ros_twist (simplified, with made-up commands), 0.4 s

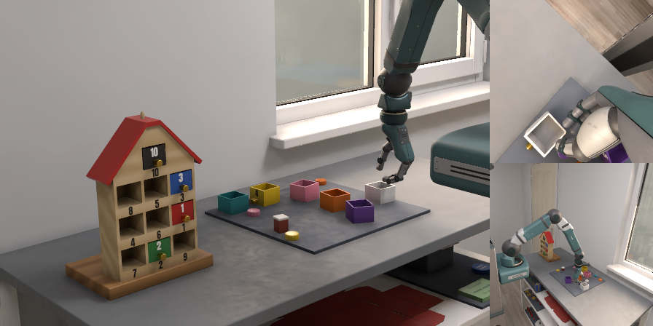R 554 -154 93, 62 1 -79, -79 -2 -62, 19, tips 15 30 125, 21 64 125, 4 64 125. Base. Camera -755 1270 638, 77 -58 -26, -61 -79 -3

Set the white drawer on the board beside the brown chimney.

twist: {linear: {x: 0.002, y: -0.024, z: -0.023}, angular: {x: 0.03, y: 0.04, z: -0.16}}
gripper: {position: 0.019}
thumb: {thumb_x: 0.000, thumb_y: 0.000, thumb_z: 0.000}
index: {index_x: 0.000, index_y: 0.000, index_z: 0.000}
middle: {middle_x: 0.000, middle_y: 0.000, middle_z: 0.000}
cmd_vel: {linear: {x: 0.000, y: 0.000}, angular: {z: 0.000}}
